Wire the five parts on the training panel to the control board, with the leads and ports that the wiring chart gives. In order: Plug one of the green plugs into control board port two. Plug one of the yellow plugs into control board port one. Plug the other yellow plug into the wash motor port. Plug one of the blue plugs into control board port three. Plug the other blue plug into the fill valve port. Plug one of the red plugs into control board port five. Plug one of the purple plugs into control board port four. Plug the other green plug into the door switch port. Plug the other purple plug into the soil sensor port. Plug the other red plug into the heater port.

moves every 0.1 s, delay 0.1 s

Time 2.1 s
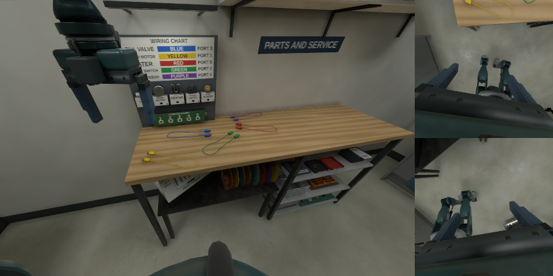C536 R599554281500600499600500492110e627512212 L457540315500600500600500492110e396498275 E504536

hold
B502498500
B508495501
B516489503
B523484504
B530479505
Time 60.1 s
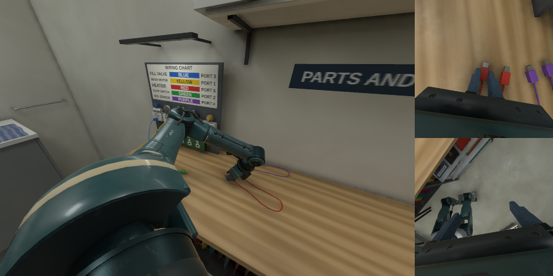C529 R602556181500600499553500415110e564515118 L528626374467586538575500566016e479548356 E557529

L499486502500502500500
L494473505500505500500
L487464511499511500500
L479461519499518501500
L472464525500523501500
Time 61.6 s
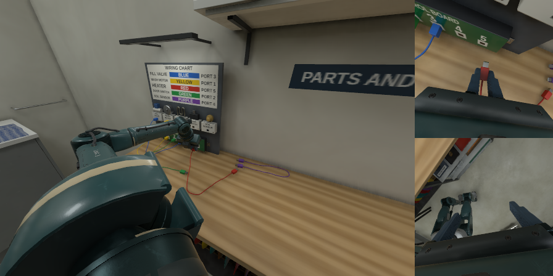C529 R602557181500600499553500415110e564515118 L483613415522586546591499458016e422557334 E557529

L496517520500508501500
L503506515501503501500
L504500508
hold
hold
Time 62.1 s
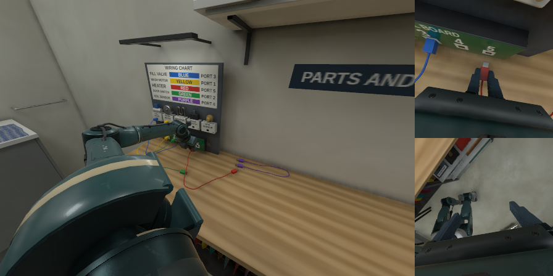C529 R602557181500600499553500415110e564515118 L482617422525586544587500451016e426555338 E557529

L503500504
L506500508499499500500
L507501510
L506501510
L506500510
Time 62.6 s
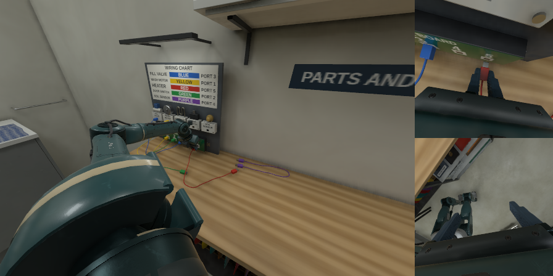C529 R602557181500600499553500415110e564515117 L485618426524587544588500452016e430553342 E557529

L506499510
L506500510
L507500513
L507500513
L508501515
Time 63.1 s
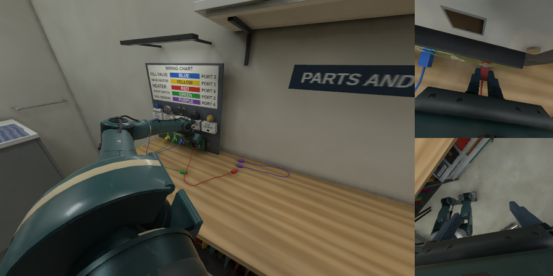C528 R602557181500600500553500415110e564515118 L487618430523588541588499452016e435551346 E557529

L508501514
L506500511
L504500507
L502500503
L501500501
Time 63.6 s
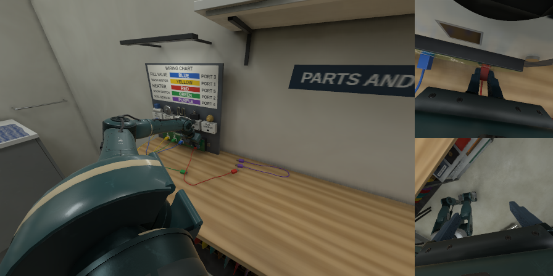C529 R602557181500600499553500415110e564515118 L487618429524587542588500452016e435551345 E557529

L501500500
L501500500
hold
hold
L501500500500500500517
hold
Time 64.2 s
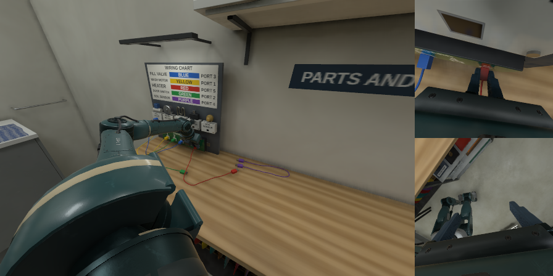C529 R602557181500600499553500415110e564515118 L487618429524587544588500452019e434551345 E557529

hold
hold
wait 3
L500499500
L500495500
L499488498
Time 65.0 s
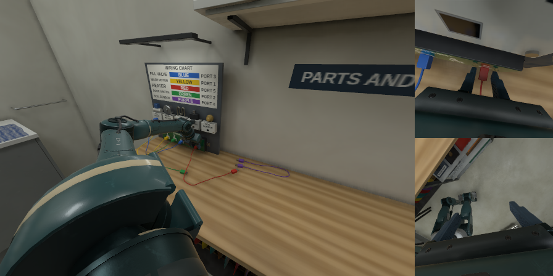C529 R602557181500600499553500415110e564515118 L487617429524587543588500452033e434551344 E557529

L501479490
L504468479500499499500
L513462471500495499500
L524464465500490500500
L537474467500483501500
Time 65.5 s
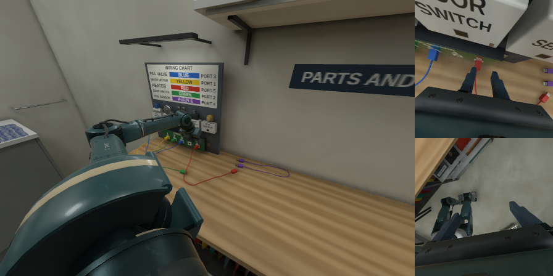C529 R602557181500600499553500415110e564515118 L491602419523586545590499457033e427553340 E557529

L549488474500476500500
L558497480500471500500
L559501482499470500500
L559502483499469500500
L558503484500468500500e579480520
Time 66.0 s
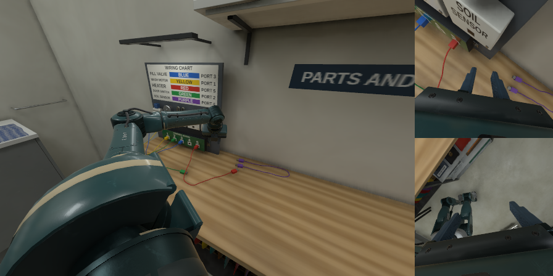C529 R602557181500600499553500415110e564515118 L518597406498587550600500504033e454544353 E557529

L556510489500468499500e582485511
L552520499500469499500
L544528505500472500500
L535529508500478500500
L527528510501483499500
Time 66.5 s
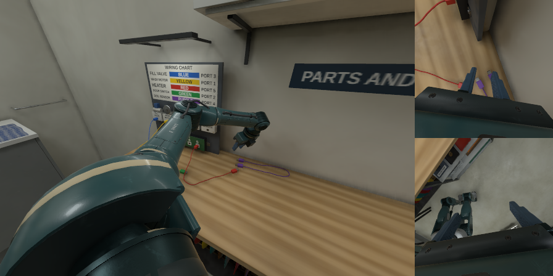C529 R602556181500600499553500415110e563514118 L545606404470587540582501558033e497544353 E557529

L518525508501488499500
L509521504500494499500
L503513502
hold
hold
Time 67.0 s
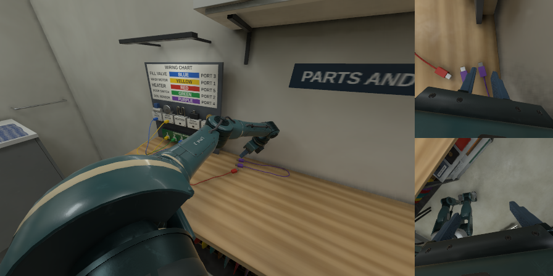C529 R602556181500600499553500415110e564514118 L552616407465587535572500570033e509552348 E557529

L499504501501500500504
L498510502501500500509
L497517502
L498520502500501500500
L498518501
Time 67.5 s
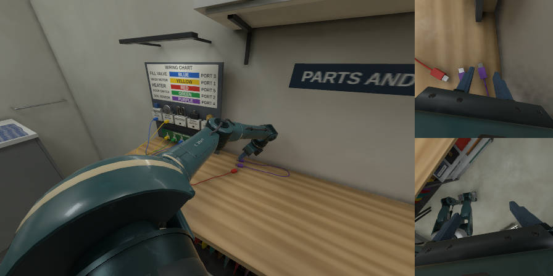C529 R602556181500600499553500415110e564514118 L551622408465586536572500569042e510555348 E557529

L500512500
L500506500
hold
hold
L500500500500500500460
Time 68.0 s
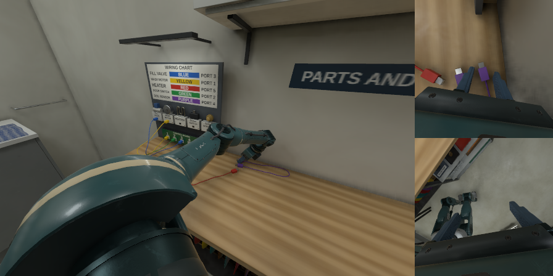C529 R602556181500600499553500415110e564514118 L551626408466586537572500569042e510557347 E557529

L500500500500500500460
L500500500500500500460
hold
hold
hold
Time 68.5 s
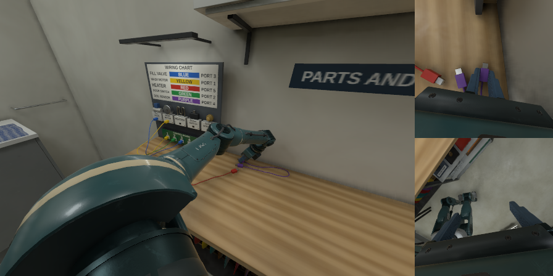C529 R602556181500600499553500415110e564514118 L551626408466586537572500569017e510557347 E557529

hold
hold
L499492500500501500500
L497484499500502500500
L491478496500508500500e473477514
L483476493500514500500
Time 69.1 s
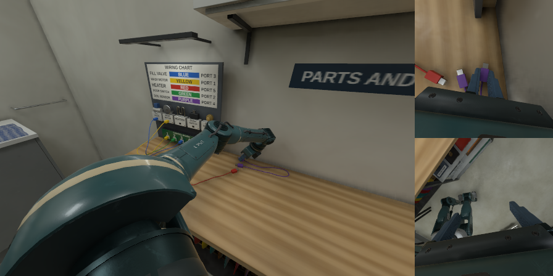C529 R602556181500600499553500415110e563514118 L550622408467586538575500566016e504552351 E557529

L477475492499517500500
L470474491499521500500
L463473490500525501500
L455478492500527501500
L447485498499527500500
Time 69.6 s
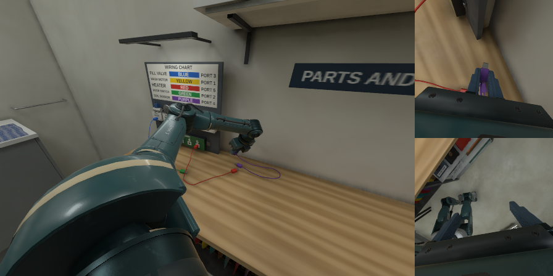C529 R602556181500600499553500415110e564514118 L533607403484586548595499532016e468543356 E557529

L442492504499525500500
L440497509500522500500
L439500510500521501500
L439500510499521501500
L439500510499521500500
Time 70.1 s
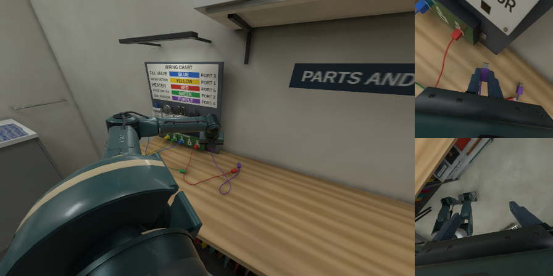C529 R602556181500600499553500415110e564514118 L502604406507587549599499488016e429552341 E557529

L439501511500520500500e461519463
L442508516500518501500
L450518524500515501500
L462524532501511501500
L477527538501506501500
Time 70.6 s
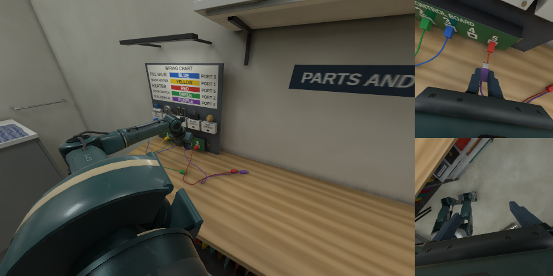C529 R602557181500600499553500415110e564515117 L472610416523587544590499456016e418558331 E557529

L491521534501503501500e521497523
L502509525
L505501514
L503499505
L501500501
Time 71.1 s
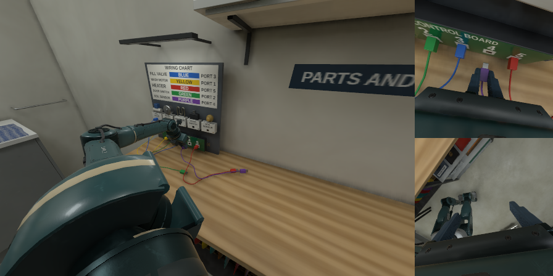C529 R602557181500600499553500415110e564515117 L469617429524587544588500453016e425556338 E557529

hold
hold
hold
L503501503499501499500
L506501507
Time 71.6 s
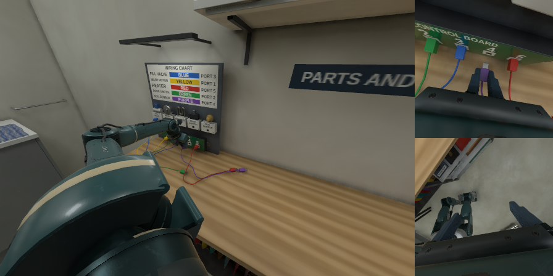C529 R602557181500600499553500415110e564515118 L469617429524587544588499452016e426555339 E557529

L507500511
L507500511
L506500510
L506500510
L506500510
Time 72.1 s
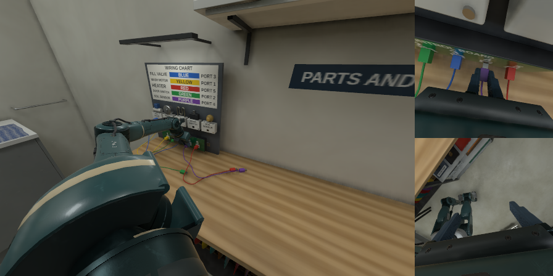C529 R602557181500600499553500415110e564515118 L473618435525587543588498452016e433552344 E557529

L506500510
L507500511
L508500513
hold
hold
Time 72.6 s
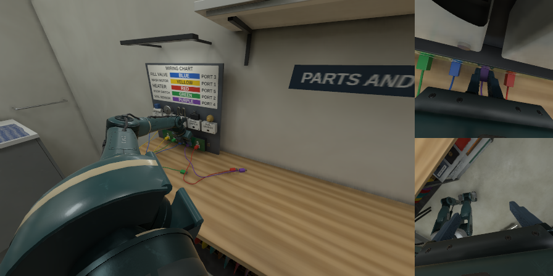C528 R602557181500600500553500415110e564515118 L474618438524588541587498451016e438550348 E557529

L504500505
L502500501
L501500499
L501500498
L501500498
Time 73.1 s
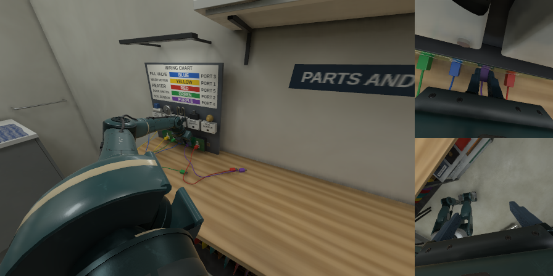C529 R602557181500600499553500415110e564515117 L474618437525587543588499452016e435551345 E557529

hold
hold
L501500498499501499517
hold
L500499498500500500500
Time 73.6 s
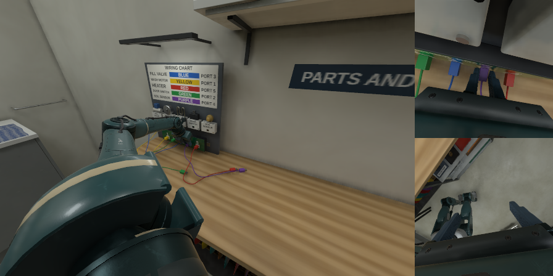C529 R602557181500600499553500415110e564515118 L474618436526587542587498452030e435551345 E557529

hold
hold
L500499501
L500495500
L499489498
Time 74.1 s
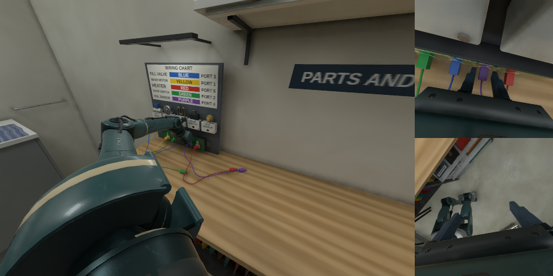C529 R602557181500600499553500415110e564515117 L474617436526587543588498452033e434551345 E557529

L499478492499505500500
L500463485499514500500
L500459476500523500500
L501466466500531500500
L501479458500537500500
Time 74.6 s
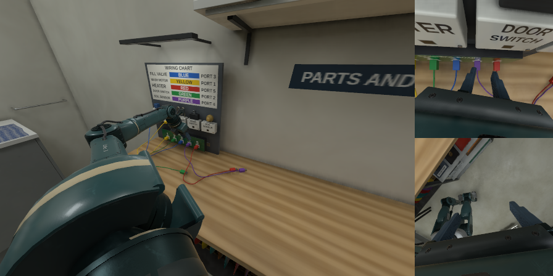C529 R602557181500600499553500415110e564515118 L474599426538587532568498427033e426555338 E557529

L501491454500539500500
L501498452500539500500
L500500450500538500500
L499506450500538500500
L498516451500538500500
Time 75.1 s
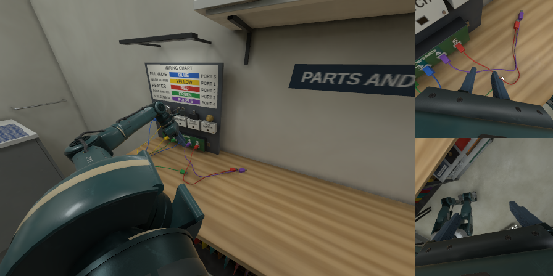C529 R602557181500600499553500415110e564515118 L473597400550587501503500400033e418560330 E557529

L498529457499534500500
L498541467499527499500e497507495
L498540479499517500500e499508496
L499529490500508500500
L500517497500503500500
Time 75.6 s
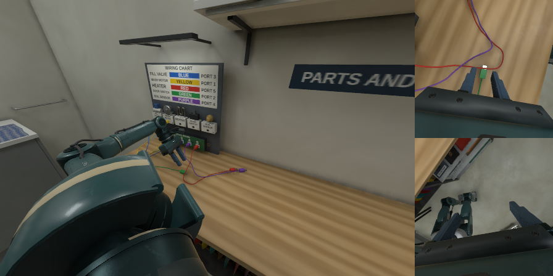C529 R602557181500600499553500415110e564515117 L472615384546587480461500408033e416564327 E557529

hold
L500501500
hold
hold
L500505500
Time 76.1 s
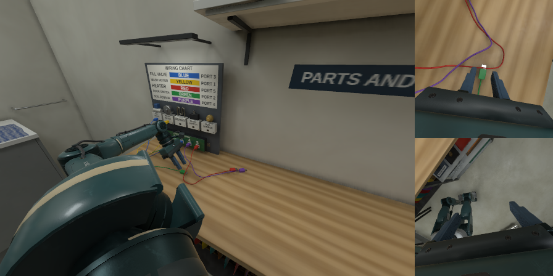C529 R602557181500600499553500415110e564515117 L472617384546586480461499408033e416564327 E557529

L499510500
L499516500501500500500
L499520499
L499518499
L499512500
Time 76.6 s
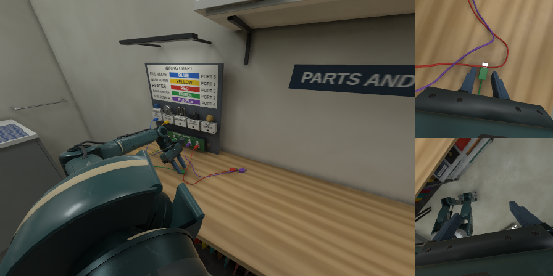C529 R602557181500600499553500415110e564515117 L472625384546587480461500408033e417564327 E557529

L500506500
hold
hold
L500500500500500500466
hold
